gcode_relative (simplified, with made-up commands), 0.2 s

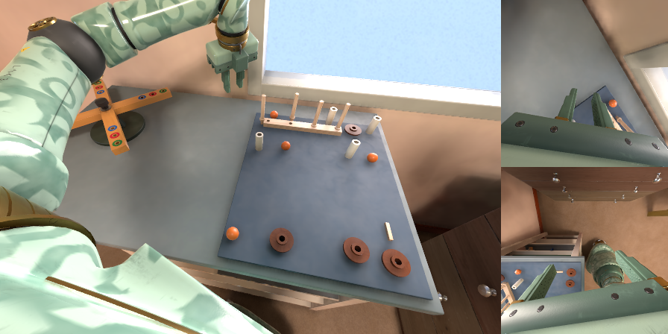R 389 -362 257, 0 0 -100, -84 -54 0, 110. L 590 335 145, 18 18 -97, 88 -48 7, 28. Base. Head 30 52. Camera 171 38 433, 53 31 -79, 50 -87 0

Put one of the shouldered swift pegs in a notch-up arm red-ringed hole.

T2 G91 G1 X24.0 Y-37.7 Z1.4 A1.9 B0.0 C-8.4 S28.4
